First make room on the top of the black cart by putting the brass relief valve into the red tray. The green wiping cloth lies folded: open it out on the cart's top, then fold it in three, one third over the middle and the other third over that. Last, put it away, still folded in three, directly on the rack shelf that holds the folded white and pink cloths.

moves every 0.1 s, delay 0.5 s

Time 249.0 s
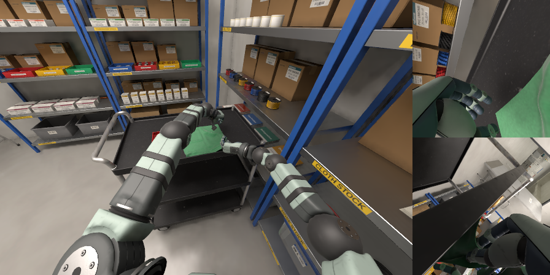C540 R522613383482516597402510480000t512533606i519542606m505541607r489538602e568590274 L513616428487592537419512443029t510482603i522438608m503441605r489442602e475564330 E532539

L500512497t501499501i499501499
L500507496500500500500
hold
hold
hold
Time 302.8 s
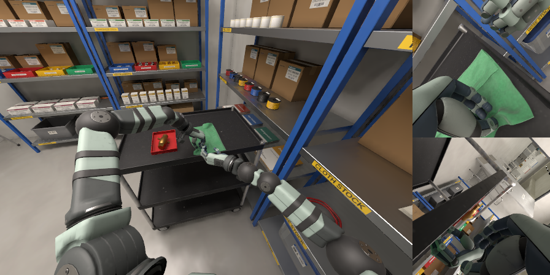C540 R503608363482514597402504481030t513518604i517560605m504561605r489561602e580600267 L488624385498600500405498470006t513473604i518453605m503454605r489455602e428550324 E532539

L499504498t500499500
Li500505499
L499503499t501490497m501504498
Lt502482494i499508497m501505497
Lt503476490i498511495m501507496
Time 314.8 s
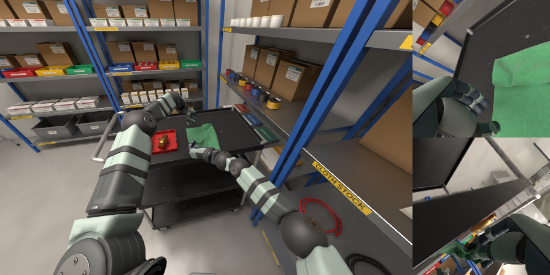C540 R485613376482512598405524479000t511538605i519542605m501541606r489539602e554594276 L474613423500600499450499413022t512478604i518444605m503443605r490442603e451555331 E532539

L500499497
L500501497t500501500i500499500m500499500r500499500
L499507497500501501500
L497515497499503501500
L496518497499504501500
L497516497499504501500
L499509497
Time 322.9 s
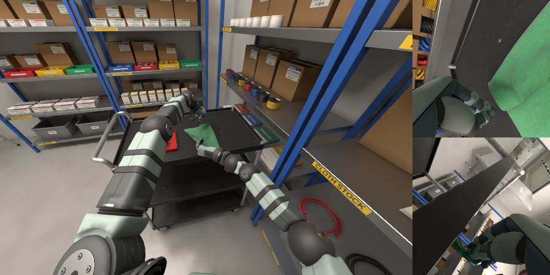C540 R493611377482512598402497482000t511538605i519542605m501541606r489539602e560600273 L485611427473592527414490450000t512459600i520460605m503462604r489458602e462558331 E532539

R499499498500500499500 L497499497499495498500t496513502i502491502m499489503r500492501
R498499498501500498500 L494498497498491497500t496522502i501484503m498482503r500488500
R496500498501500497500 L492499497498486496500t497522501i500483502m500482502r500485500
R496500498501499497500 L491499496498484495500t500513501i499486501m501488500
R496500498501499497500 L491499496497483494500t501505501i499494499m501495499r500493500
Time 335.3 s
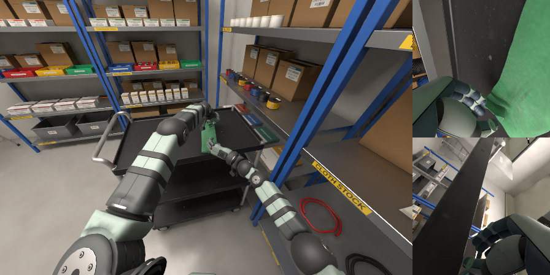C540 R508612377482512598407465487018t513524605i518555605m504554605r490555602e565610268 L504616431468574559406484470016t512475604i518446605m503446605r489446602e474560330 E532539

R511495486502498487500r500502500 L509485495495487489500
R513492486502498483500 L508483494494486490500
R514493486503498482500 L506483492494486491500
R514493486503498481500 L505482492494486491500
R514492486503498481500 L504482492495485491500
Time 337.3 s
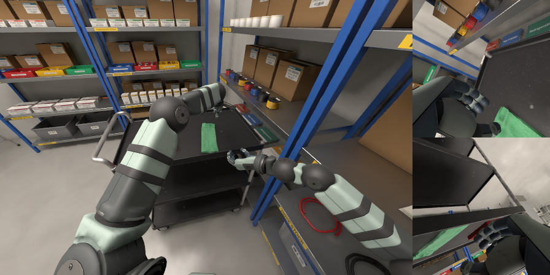C540 R530602352485514598415550480031t512518605i518561605m504561605r490561602e597587257 L512592412494599510477508403026t512480604i518441605m503441605r489441602e476539320 E532539

R500499499
E497500
E481498
E452495
L500500498 E419492
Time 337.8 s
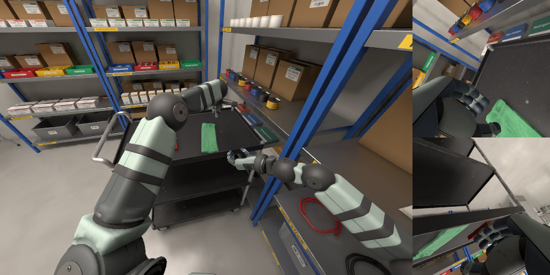C540 R530602352485514598415549480031t512518605i518561605m504561605r490561602e597587257 L511591410496600506484505401026t512480604i518441605m503441605r489441602e476538319 E532539

E396490
E392489
L500499498 E410491
E442494
hold
hold
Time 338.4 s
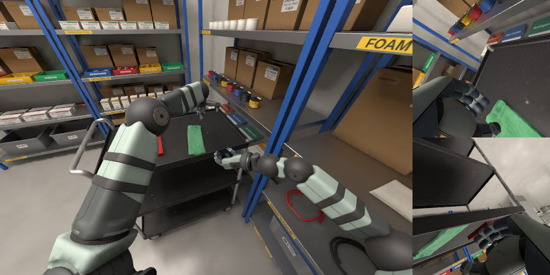C539 R503602356465514592422549462031t512518605i518561605m504561605r490561602e589588277 L472592408495600505505505400026t512480604i518441605m503441605r489441602e457538312 E519538

hold
hold
hold
hold
R504499499504499500500t500499500i500501500m500501500r500501500 Lt500502500i500498500m500498500r500498500
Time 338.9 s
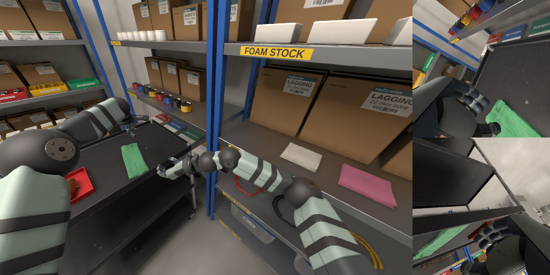C536 R456603348433514573441549436031t512518605i518561605m504561605r490561602e565588307 L408592386493600502542505409026t512480604i518441605m503441605r489441602e429539291 E497536

R508499499508499499500t500495500i500505500m500505500r500505500
R513500500512498499500t500493500i500507500m500507500r500507500
R516500500515496498500r500505500
R518500501517496498500
R518499501518496498500e519507493 L501500497
R518500501518496498500 L502504490500498499500e494499497
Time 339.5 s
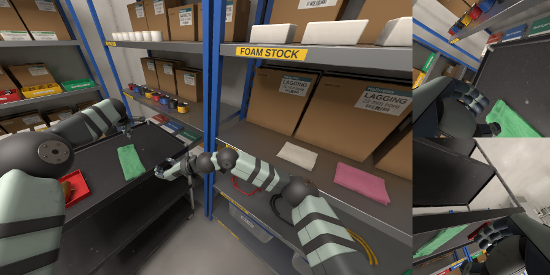C536 R457603348432511573442553438033t512516605i518562605m504562605r490563602e567589307 L407593385493600502542505410028t512481604i518440605m503440605r489440602e429539290 E497536

R518499501518496498500 L505509481500496499500e489492490
R517499500517497497500 L507514470500494498500e485486485
R517499500517497497500 L509517463500493498500e484485482
R516500500518497497500 L509519460499492497500
R516500501518497497500 L510520462499492497500
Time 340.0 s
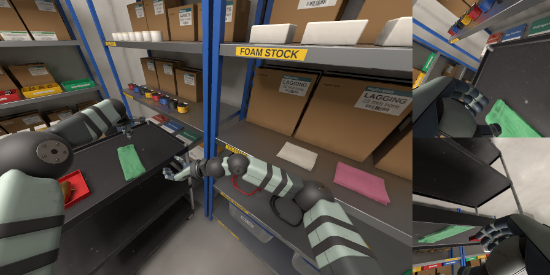C536 R465602349427491568448572454044t512511605i518568605m504568605r490568602e576591304 L407593384494600502543505410029t512482604i518439605m503439605r489439602e427538289 E497536

R516499501517497496500 L508522468499493498500
R515499501517498495500 L506523475499495498500
R514499501518498495500 L504524483499497498500
R514500501517498495500 L502524489499498499500
R513499500517498495500 L501523493
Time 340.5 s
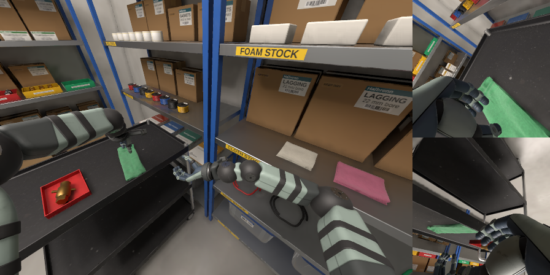C536 R474601349423474558455586477045t512511605i518568605m504568605r490568602e585592300 L412603366498600501555502416029t512482604i518439605m503439605r489439602e419530280 E497536

R513499501517498495500 L501519495
R512499501517498495500 L500510496
R511499500516499495500 L500503497
R509499499513499495500
R507499500509499497500 L500499499
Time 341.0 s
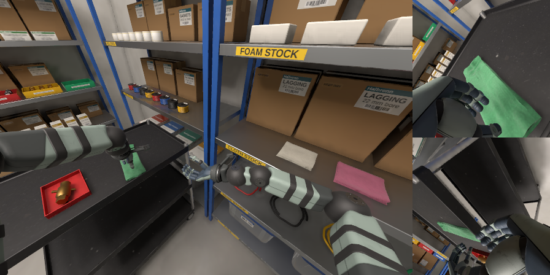C536 R482601350418465545464593505045t512511605i518568605m504568605r490568602e592591296 L414615358500600500560500420029t512482604i518439605m503439605r489439602e415532280 E497536

R504499500505499499500
hold
hold
hold
hold
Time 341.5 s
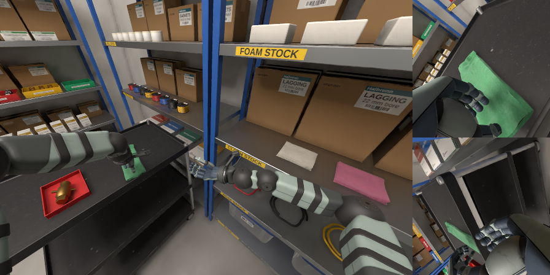C536 R487601350414462533471591528045t512511605i518568605m504568605r490568602e596591293 L414618357500600500560500420029t512482604i518439605m503439605r489439602e415533280 E497536

hold
R499500499 L499500500
hold
hold
R500499499
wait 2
L501504500501499500500
L502509501
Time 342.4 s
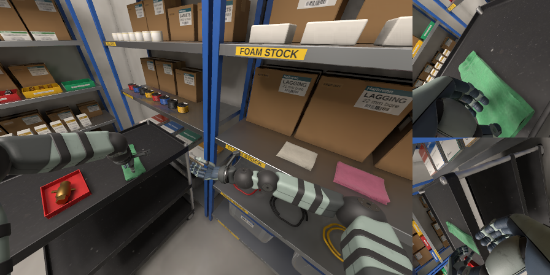C536 R487601350413462533471591529045t512511605i518568605m504568605r490568602e597591293 L414619357500600500559500420029t512482604i518439605m503439605r489439602e415533280 E497536

L502511501
L501510501
L501506500
L500503499
L500502498
L500503498
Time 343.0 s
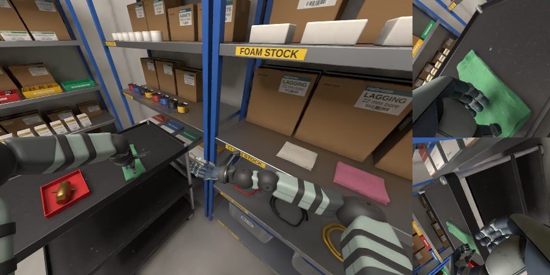C536 R487601350413462533471591529045t512511605i518568605m504568605r490568602e596591293 L414622358500600500560500420029t512482604i518439605m503439605r489439602e415535282 E497536

L500503499
L500502499
L500502499
L500503499t501500500
Lt501501500
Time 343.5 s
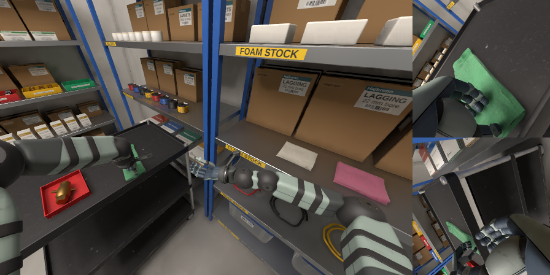C536 R487601350413462533471591529045t512511605i518568605m504568605r490568602e596591293 L414624358500600501560501420029t512482604i518439605m503439605r489439602e415536283 E497536

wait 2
Lt501499500i500501500m500502500r500503500
Lt501496500i500504500m500505500r500506500
hold
Li500504500m500505500r500506500
Lt501497500i500504500m500505500r500506500
Lt500497500i500504500m500505500r500506500
Li500504500m500505500r500506500
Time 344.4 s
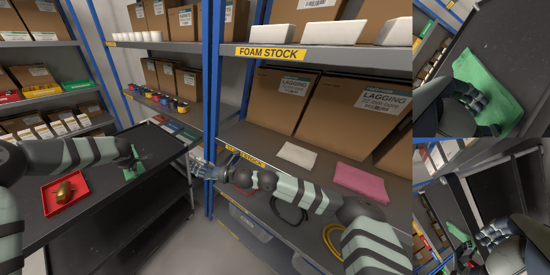C536 R487601350413462533471591529045t512511605i518568605m504568605r490568602e596591293 L414625358500600500560501420029t512482604i518440605m503440605r489441602e415537284 E497536

Lt500497500i500504500m500505500r500506500
Lt500496500i500504500m500505500r500506500
Li500504500m500506499r500506499
Lt501496500i500504500m500506499r500506499
Lt501496500i500504500m500505500r501505500
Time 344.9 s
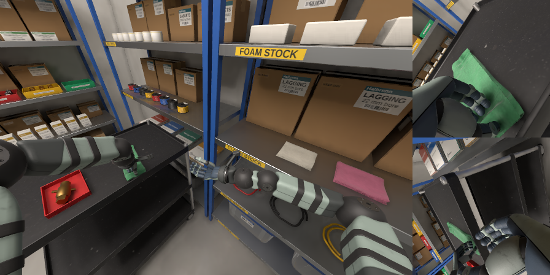C536 R487601350413462533471591529045t512511605i518568605m504568605r490568602e596591293 L414625358500600501560501420018t512478604i518447605m503448605r489450603e415537284 E497536

Lt501496500i500505500m500505500
Lt500496500i500505500m500505500
Lt500495501i500505500m500505500
Lt500494500i500505499
Lt501495499i499503499m501503499
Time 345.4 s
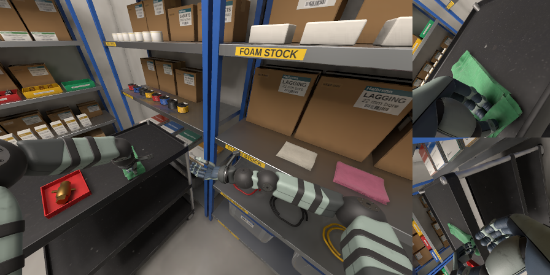C536 R487601350413462533471591529045t512511605i518568605m504568605r490568602e596591293 L414625358500600501560501420007t512474604i518453605m503456605r489459602e415537284 E497536

L499503498t501485495i499508497m501506497
Lt502478492i498512495m501508496
Lt503475491i498513494m501508496
hold
hold
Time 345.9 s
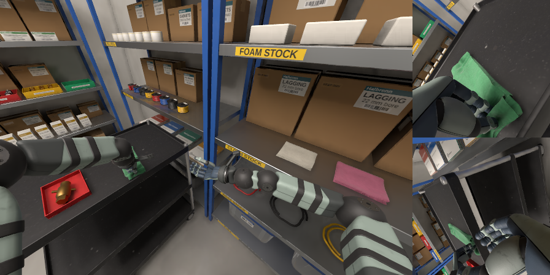C536 R487601350413462533471591529045t512511605i518568605m504568605r490568602e596591293 L414625359500600501560501420001t512472606i518458605m502460606r490462602e415537284 E497536

Lt503476490
hold
L499502499
R500495500e499499500 L500498499e501498503
R500487499e499491500 L500490499e501490503
R499479499e499482501 L500481499e501482502
R500474498e499476501 L500474498t502477491e501478500
R500473498e499476501 L500473498e501478500
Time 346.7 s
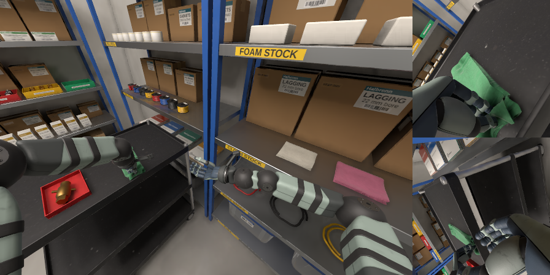C536 R487601350413462533471591529045t512511605i518568605m504568605r490568602e596591293 L414625358500600501560501420000t512471605i518458605m502461606r490462602e415536284 E497536

R500476499e499478501 L500475498e501479501
R500479500e499480501 L500478499e501480502
R500480499e499480500 L500479499e501481502
R500479499e499480501 L500479499e501481502
R501482499e499481500 L500482499e501483503
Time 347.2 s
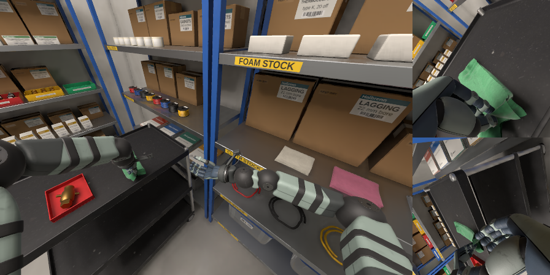C536 R487599350413462533471591529045t512511605i518568605m504568605r490568602e597591293 L414624358500600500560501420000t513470605i518459605m502461606r490462602e415536283 E497536

R501489499e499487500 L500489499e501488505
hold
hold
hold
hold
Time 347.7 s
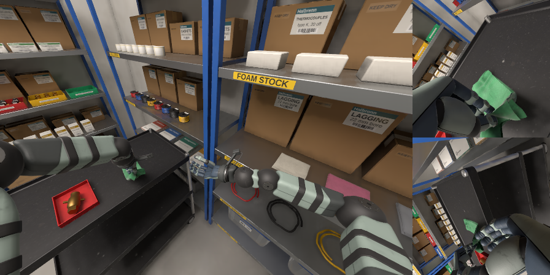C536 R487600350413462533471591529045t512511605i518568605m504568605r490568602e596591293 L414624358500600500560501420000t513470605i518459605m502461606r490462602e415536283 E497536

R500498498
R501499498502500499500t500498500i500502500m500502500r500503500 L500495499
R502501498505500498500 L499488500
R504502499508500497500r500502500 L497480501501501500500
R507504498511500496500 L497472501501502500500
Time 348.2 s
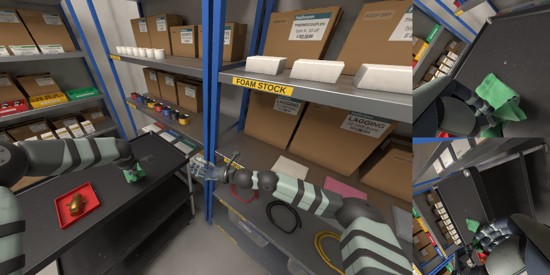C536 R487601350413462533471591529045t512511605i518568605m504568605r490568602e596592292 L414626358500600500560501420000t513470605i518459605m502461606r490462602e415537283 E497536

R509505498513500495500 L497465501501502501500
R509506498515500494500 L498460502502503501500
R509506498516499494500 L500458502502504501500
R509505497516499494500 L503457501502504502500
R509505498516500493500 L506458500503505502500
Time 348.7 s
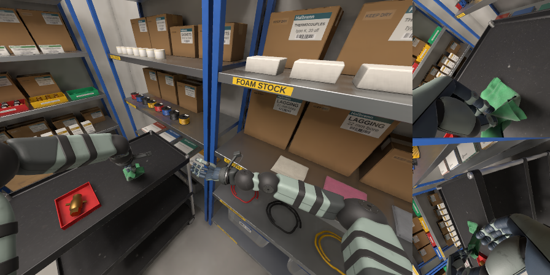C536 R489602350412462528475589539048t512509605i518570605m503570605r490570602e598593291 L413618359500600501559501419000t513470605i518459605m502461606r490462602e415533280 E497536

R509505498516500493500 L510459499503507502500
R508505498515500493500 L513460498503509502500
R508504498514501493500 L517461497504510502500
R507504498515501493500 L522464495504510502500
R507504498515501492500 L526468494504511502500
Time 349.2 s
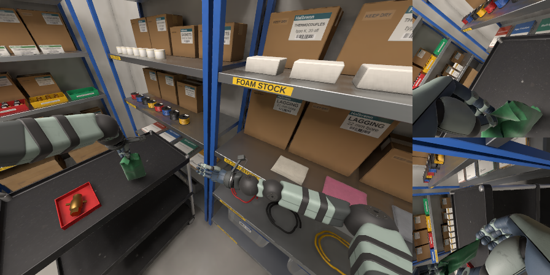C536 R493606349408466518484576563048t512509605i518570605m503570605r490570602e601594288 L414596360497600505553506415000t513470605i518459605m502461606r490462602e417525272 E497536

R508504498515502492500e503505495 L530472493503512501500
R507504498514502492500e503506495 L533476493503512501500
R506503498514501491500 L536481492503512501500
R506502498514501491500 L538485491503512500500e503496494
R505502498514502491500 L538489491503512500500e502497496
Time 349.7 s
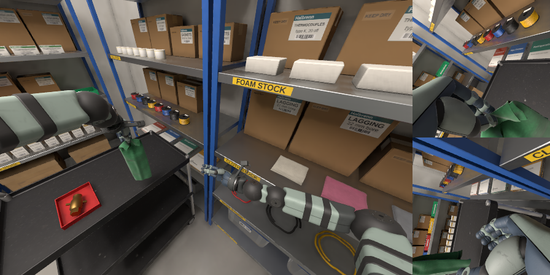C536 R497609348404475511495557582048t512509605i518570605m503570605r490570602e603595285 L424577359495599513536514408000t513470605i518459605m502461606r490462602e419518264 E497536

R504502498514502490500 L539491491503512500500
R504501498514502490500 L539494491502513500500
R504501498514503490500 L540496491502513500500
R503501497513503490500 L538497491502513500500
R502500498512503490500 L533498492501511500500
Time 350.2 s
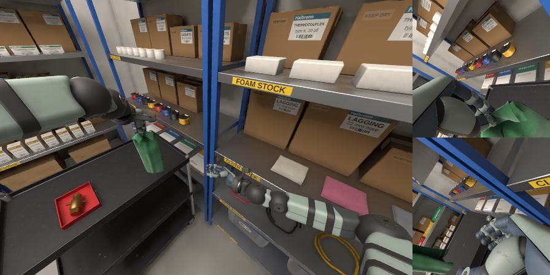C536 R501611348401489509505534594048t512509605i518570605m503570605r490570602e605597283 L444567356498598519515519403000t513470605i519458605m502461606r490462602e421514259 E497536

R501500498510502492500 L527499494501509499500
R500500498507501494500 L521500495501507499500
R500500499504501496500 L512500496501505500500
R500498499502501498500
hold
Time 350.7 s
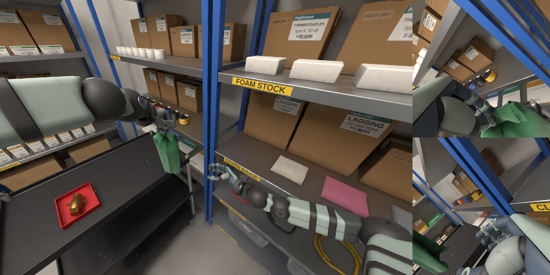C536 R503613347401505514514508599048t512509605i518570605m503570605r490570602e606597282 L464565352502597523492523403000t513470605i519458605m502462606r490462602e425513258 E497536

R499499499 L499499499
hold
hold
hold
L499500498
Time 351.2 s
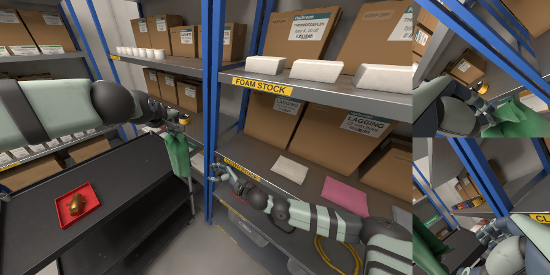C536 R503613347402511516516500599048t512509605i518570605m503570605r490570602e606596282 L470565351504597524485524404000t513470605i519458605m502462606r490462602e426513258 E497536

hold
hold
L499499499
hold
hold
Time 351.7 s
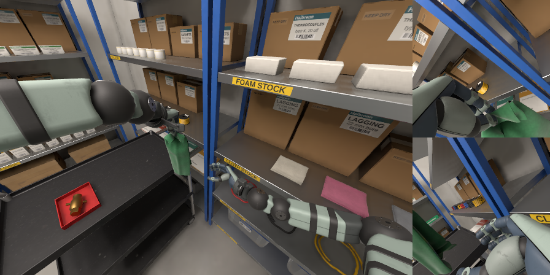C536 R503613347402510516516500599048t512509605i518570605m503570605r490570602e606596282 L470565351504597524485524404000t513470605i519458605m502462606r490462602e426513258 E497536

hold
hold
hold
hold
hold
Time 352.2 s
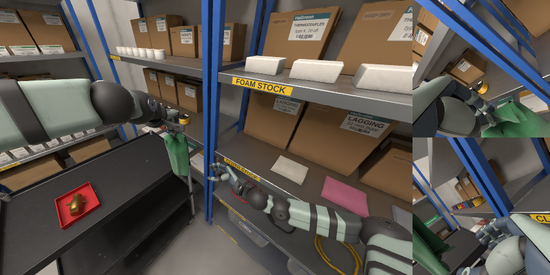C536 R503613347402510516516500599048t512509605i518570605m503570605r490570602e606596282 L470565351504597524485524404000t513470605i519458605m502462606r490462602e426513258 E497536

hold
hold
hold
hold
hold
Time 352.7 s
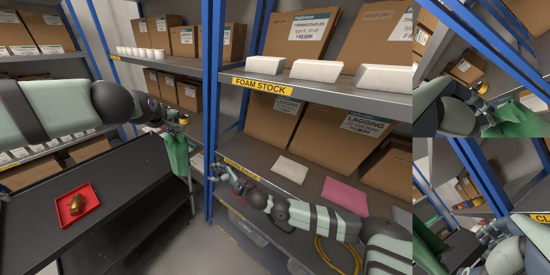C536 R503613347402510516516500599048t512509605i518570605m503570605r490570602e606596282 L470565351504597524485524404000t513470605i519458605m502462606r490462602e426513258 E497536

hold
hold
hold
hold
hold
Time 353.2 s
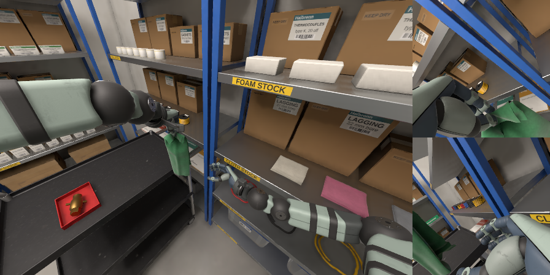C536 R503613347402510516516500599048t512509605i518570605m503570605r490570602e606596282 L470565351504597524485524404000t513470605i519458605m502462606r490462602e426513258 E497536

hold
hold
hold
hold
hold
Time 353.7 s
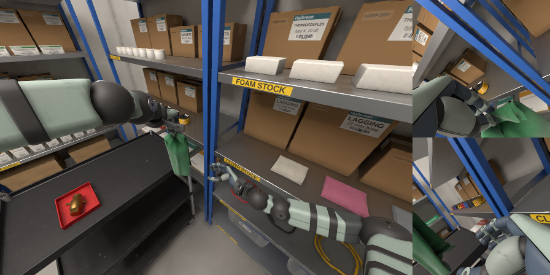C536 R503613347402510516516500599048t512509605i518570605m503570605r490570602e606596282 L470565351504597524485524404000t513470605i519458605m502462606r490462602e426513258 E497536

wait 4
R493500501t500498500i500502500m500502500r500502500
R488500504501500501500t500494500i500506500m500506500r500505500
R485500505501500502500t500491500i500509500m500509500r500509500
R484501505t500489500i500510500m500510500r500510500
R485500506500500501500t500489500i500509500m500511500r500510500
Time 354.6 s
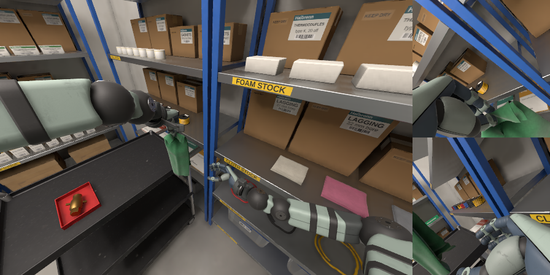C536 R503613347402510516516500599048t512509605i518570605m503570605r490570602e606596282 L470565351504597524485524404000t513470605i519458605m502462606r490462602e426513258 E497536

R485499506500500501500t500491499i500508499m500509499r500508500e487508509
R485500505500500502500i500505499r500506500
R485501504m500502500
R485500505501500501500
R484500504501500501500
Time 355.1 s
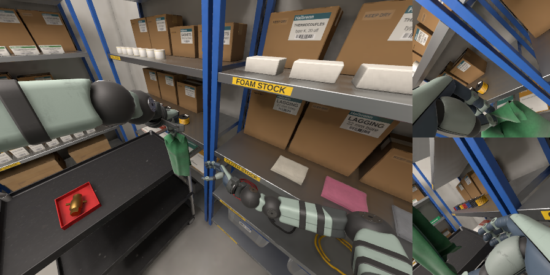C536 R496613350402508516516500599073t512496605i518582605m503582606r489582602e600599287 L470565351504597524485524404000t513470605i519458605m502462606r490462602e426513258 E497536

R482500504
R480500504
R479500503
R479500502t500504501i500496501m500498500r500499500
R480500502t500508501i500492501m500495500r500495500
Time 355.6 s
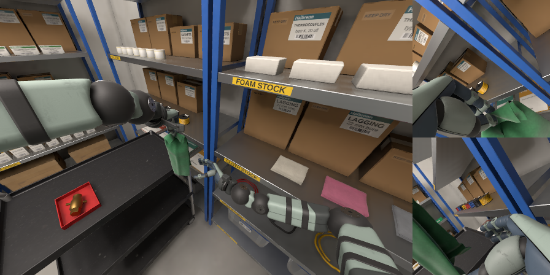C536 R488614354401505516516499599081t512491604i518587605m503587605r489588602e593602292 L470565351504597524485524404000t513470605i519458605m502462606r490462602e426512258 E497536

R482500502t501511501i500489501m500492500r500492500
R486499500t501511500i500489500m500490500r500490500
R488499498t500510500i500489500m500489500r500490500
R489499498t500509500i500490500m500489500r500489500
R491499498t500510500i500490500m500489500r500489500
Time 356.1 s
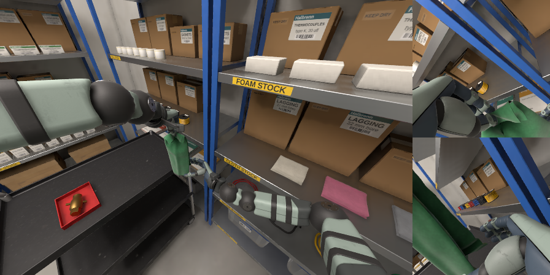C536 R478614356401505516516499599080t512493604i518585605m503586605r489587602e586604296 L470565351504597524485524404000t513470605i519458605m502462606r490462602e426512258 E497536

R494499498t500510500i500493500m500489500r500489500
Rt500509500i500495500m500495500r500490500
Rt500503500i500496500m500495500r500495500
Rt500503500m500496500r500496500
Rt500505499i500496499m500497500r500495500
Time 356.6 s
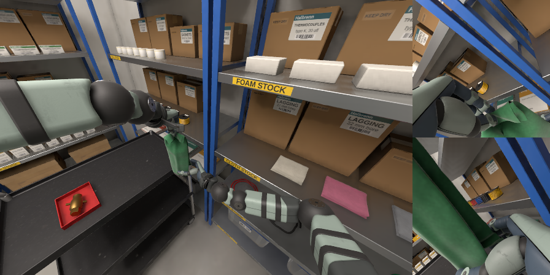C536 R470614356401505516516499599044t513511605i518566606m503569605r489570602e578605299 L470565351504597524485524404000t513470605i519458605m502462606r490462602e426512258 E497536

Rt500501500i500498500r500498500
Rt500503500i500495500m500496500r500496500
Rt500504500m500495500r500494500
Rt500505500i500494500m500495500
Rt500505500i500494500m500495500r500494500
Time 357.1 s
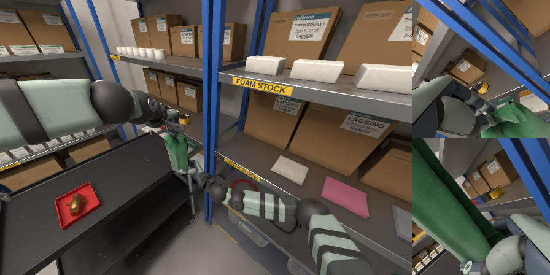C536 R470614356401505516516499599027t513520605i518559605m503560605r489559602e578605299 L470565351504597524485524404000t513470605i519458605m502462606r490462602e426512258 E497536

Rt500505500i500494500m500495500r500494500
Rt500505500i500494500m500495500r500494500
Rt500505500i500494500m500494500r500494500
Rt500505500i500494500m500494500r500494499
Rt500505500i500493499m500494500r500494499
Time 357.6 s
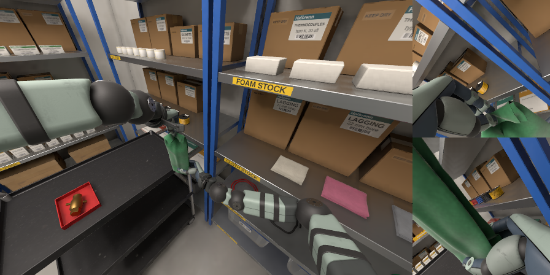C536 R470614356401505516516499599015t513525605i518552606m504554605r489552603e578605299 L470565351504597524485524404000t513470605i519458605m502462606r490462602e426512258 E497536

Rt500506500i500493498m500494500r500494500
Rt500507499m500494499
Ri499496499
Rt501513496i498492497m500497498
Rt502520492i498487495m500495497
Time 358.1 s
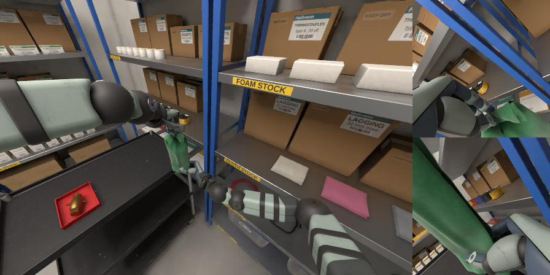C536 R470614356401505516516499599001t513531605i518544606m504545606r489542602e578605299 L470565351504597524485524404000t513470605i519458605m502462606r490462602e426512258 E497536

Rt502525489i498485493m501494496
hold
Rm501494497
hold
hold
R504498500503500500500 L502499497500502500500
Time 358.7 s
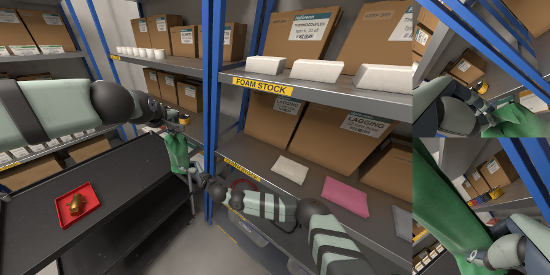C536 R470614356401505516516499599000t513533605i519543606m503541605r489538602e578605299 L470565351504597524485524404000t513470605i519458605m502462606r490462602e426512258 E497536

R508496502507501499500e504504497 L504498496501503500500
R513495504510501498500 L507496494502505499500
R517493506513501498500 L510496493503507499500
R520491507516502498500 L511496492503508500500
R523491508517502497500 L512496492504508500500
R525490509517501496500 L514497492504508499500
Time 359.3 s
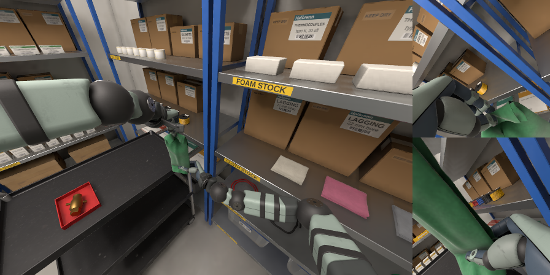C536 R471613356401505516516495599000t514533605i520543606m504541605r489538602e579605299 L471565351505597524483524405000t513470605i519458605m502462606r490462602e425512257 E497536

R527489509517501495500 L515498492503508499500
R529488509516502493500 L515499492503508499500
R530487510515502491500 L515500492503508499500
R530487510514502489500e517486494 L515501493503508498500
R530487509513502488500e517486493 L515502494502508498500
